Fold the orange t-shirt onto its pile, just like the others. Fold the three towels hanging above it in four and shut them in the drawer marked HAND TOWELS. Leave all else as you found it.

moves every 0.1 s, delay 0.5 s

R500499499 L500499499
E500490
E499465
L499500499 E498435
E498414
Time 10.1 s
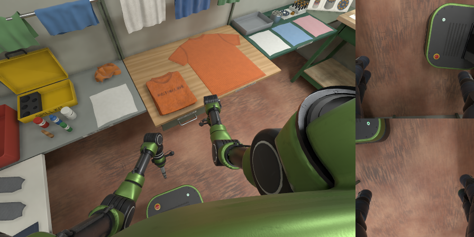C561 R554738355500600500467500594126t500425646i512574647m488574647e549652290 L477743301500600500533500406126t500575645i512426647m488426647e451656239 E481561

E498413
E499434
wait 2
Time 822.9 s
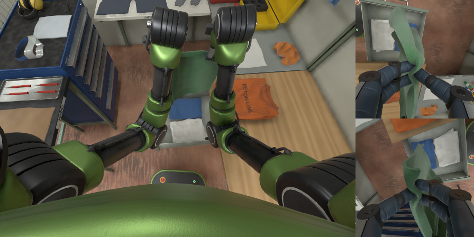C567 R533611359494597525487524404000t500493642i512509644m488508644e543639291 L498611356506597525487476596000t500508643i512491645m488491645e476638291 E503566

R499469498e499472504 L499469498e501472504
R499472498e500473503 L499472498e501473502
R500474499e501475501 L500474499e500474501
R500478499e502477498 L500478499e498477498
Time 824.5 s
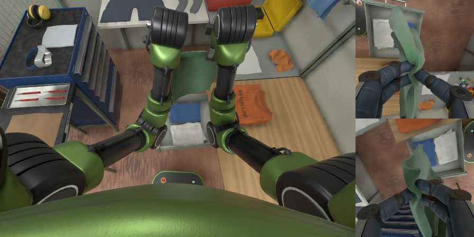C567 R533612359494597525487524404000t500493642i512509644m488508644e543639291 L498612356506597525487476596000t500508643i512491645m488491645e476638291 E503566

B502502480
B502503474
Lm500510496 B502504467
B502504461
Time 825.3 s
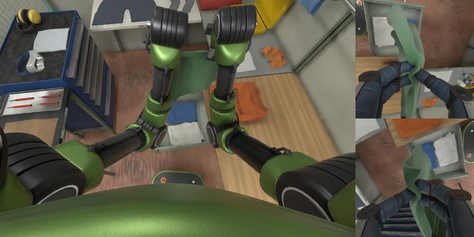C566 R533612359495597525487524404000t500493642i512509644m488508644e544639290 L498611357506597525487476596000t500508643i512491645m488491645e477638292 E503566

B505507435
Lm500510496 B505508430
B505508427
B505509424
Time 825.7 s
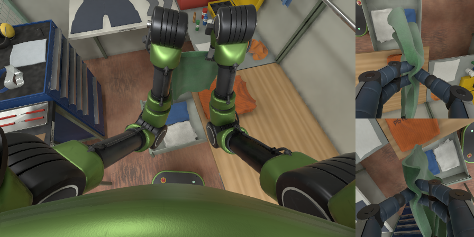C567 R533612359494597525487524404000t500493642i512508644m488508644e543639291 L498611356506597525487476596000t500508642i512491645m488492645e476638291 E503566

B505509421
B506509419
Lt500488494i500511496 B506509417
B506509416
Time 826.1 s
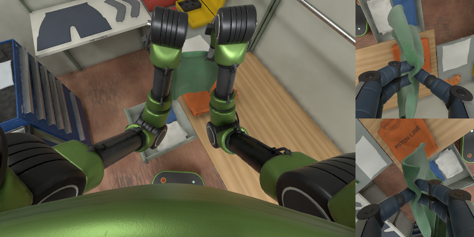C567 R533612359494597525487524404000t500493642i512508644m488508644e543639291 L498611356506597525487476596000t500508642i512491645m488492645e476638291 E503566

B506509415
L500499498 B506510415
B506510415
Lt500488494 B506509416
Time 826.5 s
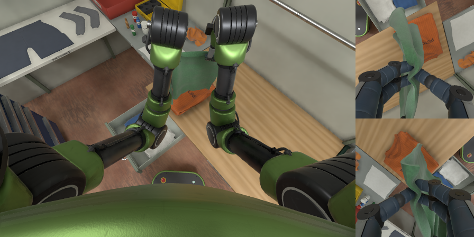C567 R533611359494597525487524404000t500493642i512508644m488508645e543639291 L498611356506597525487476596000t500508642i512491645m488492645e477638291 E503566

B506509417
B506509419
B505509422
B505508425
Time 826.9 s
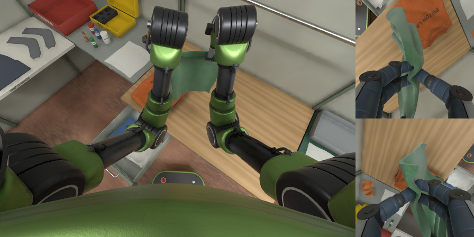C567 R533612359494597525487524404000t500493642i512508644m488508645e543639290 L498612356506597525487476596000t500507642i512492645m488492645e476638291 E503566

B505508427
B505508431
B504507436
B504506441
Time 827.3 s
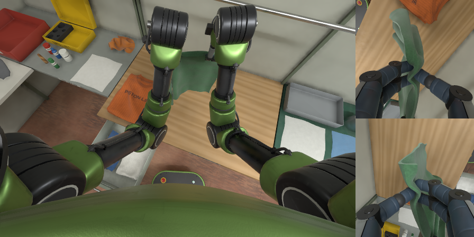C567 R533612359494597525487524404000t500493642i512508644m488508645e543639291 L498611356506597525487476596000t500507642i512492645m488492645e476638291 E503566

B504506445
B504506450
B503505456
B502504463
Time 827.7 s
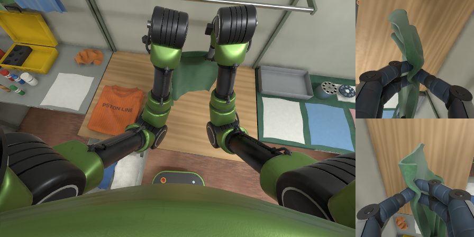C567 R533612359494597525487524404000t500493642i512508644m488508645e543639291 L498611356506597525487476596000t500507642i512492645m488492645e476638291 E503566

B502504469
B502503475
B501502481
B500501488
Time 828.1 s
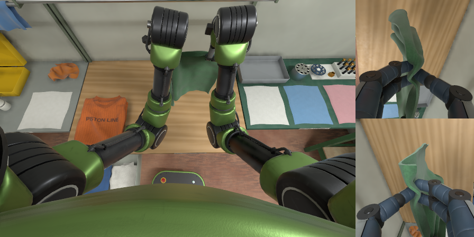C567 R533612359494597525487524404000t500493642i512508644m488508645e543639291 L498611356506597525487476596000t500507642i512492645m488493645e476638291 E503566

B500501494
hold
hold
hold
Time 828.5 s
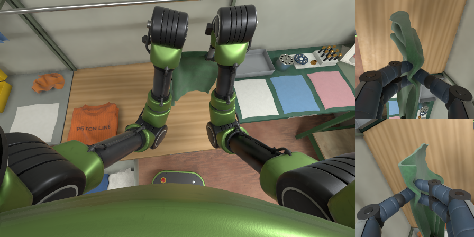C567 R533612359494597525487524404000t500493642i512508644m488508645e543639291 L498611356506597525487476596000t500507642i512492645m488493645e476638291 E503566

hold
hold
hold
hold
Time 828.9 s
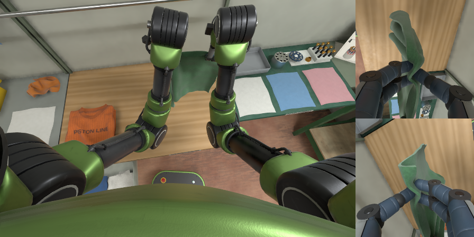C567 R533612359494597525487524404000t500493642i512508644m488508645e543639291 L498611356506597525487476596000t500507642i512492645m488493645e476638291 E503566

hold
E498498
E482489
E460476
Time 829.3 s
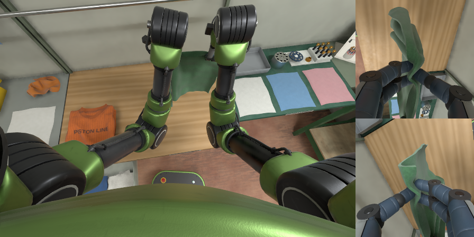C567 R533612359495597525487524404000t500493642i512508644m488508645e543639291 L498611356506597525487476596000t500507642i512492645m488493645e476638291 E503566

E447467
E453471
hold
hold
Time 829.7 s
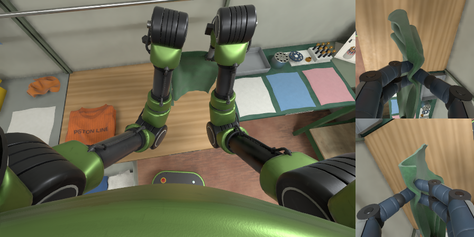C566 R532612359494597525487524404000t500493642i512508644m488508645e543639291 L498611356506597525487476596000t500507642i512492645m488493645e476638291 E503566

hold
hold
hold
hold
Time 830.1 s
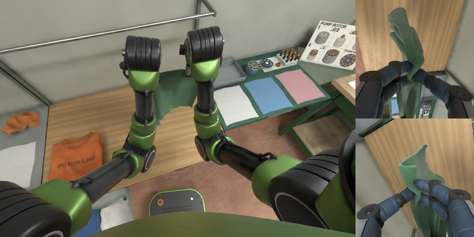C560 R509614361490597523505524403000t500493642i512508644m488508645e531641295 L475614352501597526469476592000t500507642i512492645m488493645e466640284 E493560

hold
hold
hold
hold
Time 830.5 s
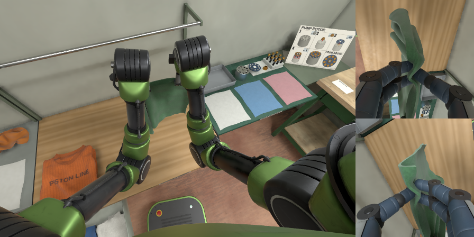C559 R503615360489597523509524403000t500493642i512508644m488508645e528642296 L469614350500597526465476591000t500507642i512492645m488493645e463641282 E490558

hold
R500503498e500503501 L500503498e499503501
R500509498e500509501 L500509498e499509501
R500516499e500517501 L500516499e499517501
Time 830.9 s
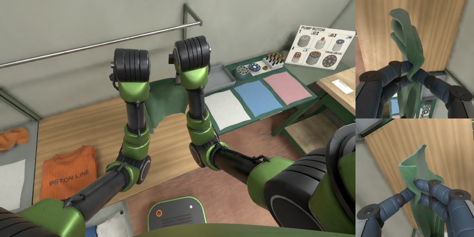C559 R503615360489597523509524403000t500493642i512508644m488508645e528642296 L469614350500597526465476591000t500507642i512492645m488493645e463641282 E490558

R500522499e500522500 L500522499e499522500
R500528499e502527497 L500528499e498526497
R500529499e502527497 L500529499e498527497
R500528498e502527497 L500528498e498527497
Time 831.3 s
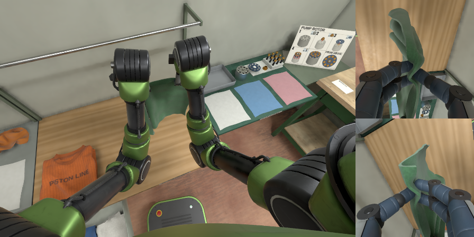C558 R503615360489597523509524403000t500493642i512508644m488508645e528642296 L469614350500597526465476591000t500507642i512492645m488493645e463641281 E490558

R500525498e501525500 L500524498e499525500
R500524498e500525501 L500524498e500524501
R500524499e500525501 L500524499e500525502
R500524499e500525501 L500525499e500525501
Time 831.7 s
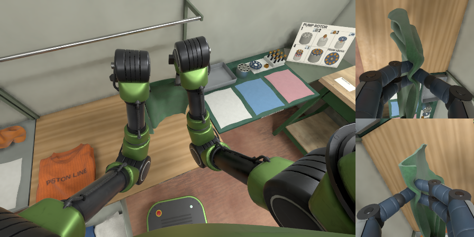C558 R503615360489597523509524403000t500493642i512508644m488508645e529643296 L469615350500597526465476591000t500507642i512492645m488493645e463643281 E490558

R500525499e500525501 L500525499e500525501
R500524499e500525501 L500524499e500525501
R500525499e500526500 L500525498e499525500
R500524498e500525501 L500524498e500524501
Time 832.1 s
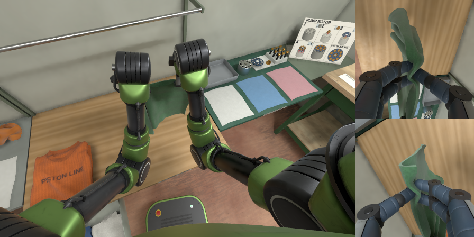C558 R503616360489597523509524403000t500493642i512508644m488508645e529644295 L469616350500597526465476591000t500507642i512492645m488493645e463643280 E490558

R500525498e500525500 L500525498e499525500
R500524498e500525501 L500524499e500525501
R500524499e500525501 L500524499e500525501
R500521499e499523503 L500521499e500523504
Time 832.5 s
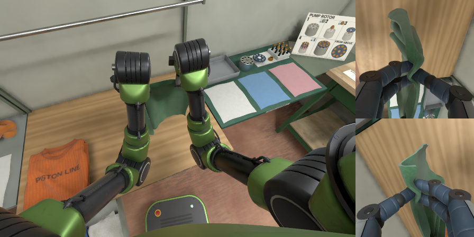C559 R503616360489597523509524403000t500493642i512508644m488508645e529643295 L469616350500597526465476591000t500507642i512492645m488493645e463642280 E490558

R500516499e498519506 L500516499e501519506
R500509499e498512505 L500509499e501512505
hold
hold
